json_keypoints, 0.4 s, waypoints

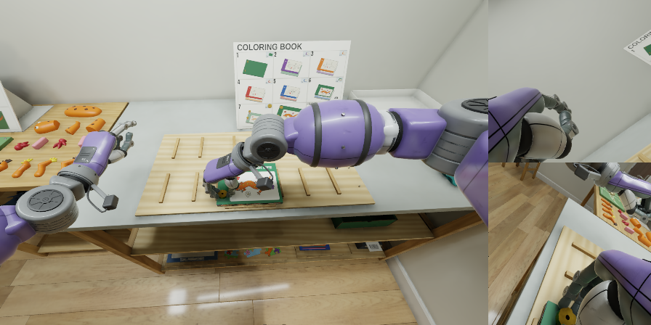R 429 38 42, 0 0 -100, 16 99 0, 17, tips 15 30 124, 24 62 125, 6 62 125, -10 41 57. L 552 293 114, 75 -8 -66, -66 7 -75, 0, tips 33 -78 95, 29 -110 121, 5 -40 64, -10 -38 59. Base. Head -3 49. Camera 178 -5 459, 65 -4 -76, -6 -100 0
{"right": {"points": [428.8, 38.9, 162.0, 426.3, 20.2, 42.0, 432.3, 56.8, 41.9], "thumb": [15.0, 30.1, 124.3], "index": [24.2, 61.8, 125.3], "middle": [6.4, 62.3, 125.2], "ring": [-9.8, 41.4, 57.3]}, "left": {"points": [463.0, 302.6, 193.6, 545.9, 294.1, 106.7, 559.0, 292.7, 121.7], "thumb": [32.5, -78.2, 94.7], "index": [29.0, -109.9, 121.1], "middle": [5.3, -40.5, 64.0], "ring": [-9.7, -37.6, 58.6]}, "base": [0.0, 0.0, 0.000], "head": [-0.060, 0.862]}

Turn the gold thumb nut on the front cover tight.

{"right": {"points": [431.0, 39.6, 161.9, 421.0, 32.5, 42.0, 438.9, 46.0, 41.8], "thumb": [16.2, 43.9, 120.5], "index": [22.8, 55.0, 123.3], "middle": [6.1, 55.6, 122.5], "ring": [-9.7, 41.8, 56.5]}, "left": {"points": [463.3, 302.5, 193.4, 546.2, 294.0, 106.4, 559.4, 292.6, 121.4], "thumb": [32.5, -78.3, 94.8], "index": [29.1, -109.6, 121.2], "middle": [5.3, -39.9, 64.2]}, "head": [-0.062, 0.862]}
